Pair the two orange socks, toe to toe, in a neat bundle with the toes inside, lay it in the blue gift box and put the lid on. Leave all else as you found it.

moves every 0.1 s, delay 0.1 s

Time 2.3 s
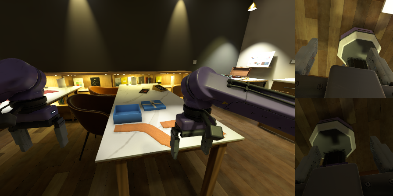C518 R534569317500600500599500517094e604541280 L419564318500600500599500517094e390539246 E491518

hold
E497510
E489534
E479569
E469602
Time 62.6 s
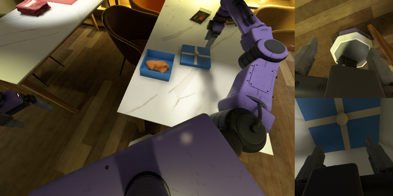C563 R598612405500600499523501597080e597565322 L389604283500600500574500567094e371559201 E477563

hold
hold
hold
hold
R494511501500500500491
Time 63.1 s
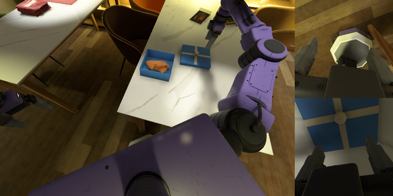C563 R599612406500600500523500597080e598565322 L389604283500600500574500567094e372559201 E477563

R487523503500499500478
R481536504
R480540504500500501497
R484539503500500501500
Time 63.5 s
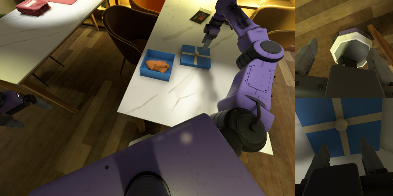C563 R595619407501600500523500597058e597567323 L389604283500600500574500567094e371559201 E477563

R490533501
R496527500
R499521500
R500513500
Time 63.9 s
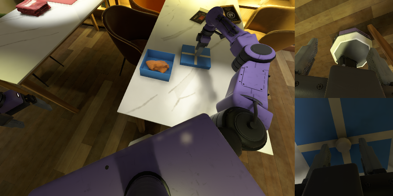C563 R590633407500600500523500597055e595571324 L389604283500600500574500567094e372559201 E477563

hold
hold
R500499500
hold
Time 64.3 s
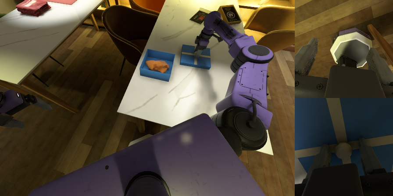C563 R591635407500600500523500597055e595572324 L389604283500600500574500567094e372559201 E477563

R500499500500500500460
R500500500500500500460
R500500500500500500460
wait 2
R500500500500500500469
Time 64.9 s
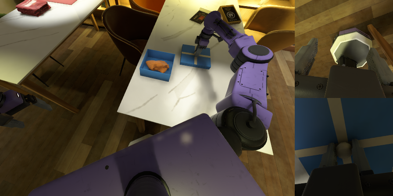C563 R591635407500600500523500597030e595572324 L389604283500600500574500567094e372559201 E477563

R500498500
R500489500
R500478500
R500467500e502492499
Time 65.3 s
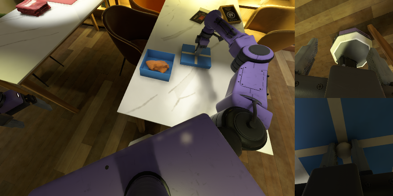C563 R590633407500600500523500597029e595571324 L389604283500600500574500567094e371559201 E477563

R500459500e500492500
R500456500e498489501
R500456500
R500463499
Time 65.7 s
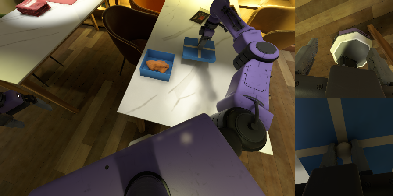C563 R591617408500600500523500597029e595567324 L389605283500600500574500567094e371559201 E477563

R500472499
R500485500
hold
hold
